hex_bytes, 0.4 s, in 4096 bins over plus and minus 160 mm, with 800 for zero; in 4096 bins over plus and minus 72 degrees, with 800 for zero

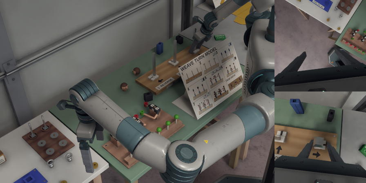R 281 1318 1916, -28 92 28, 73 1 69, 61. L -186 978 843, 0 100 0, 17 0 99, 128. Base. Camera 1357, -3 65 76, 100 5 0

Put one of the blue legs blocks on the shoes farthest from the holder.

7F98088078008008008697F58027F98008008000008037FD800
